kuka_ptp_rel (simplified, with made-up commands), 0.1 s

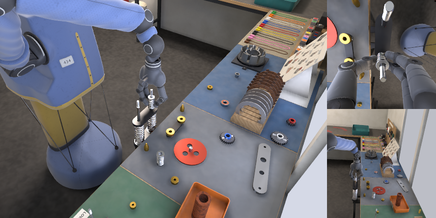R joints 138 19 -122 115 -59 36 4, 641 -23 100, -1 -1 -100, -100 3 1, 17, tips 0 -21 176, 15 19 178, -15 17 178. Torso joints 459. Base. Camera 1088 -664 782, -38 63 -68, 84 54 3

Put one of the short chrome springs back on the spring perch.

PTP_REL {A1 -0.16, A2 0.00, A3 -0.02, A4 0.07, A5 0.05, A6 -0.20, A7 0.07}
GRIP(1.8)
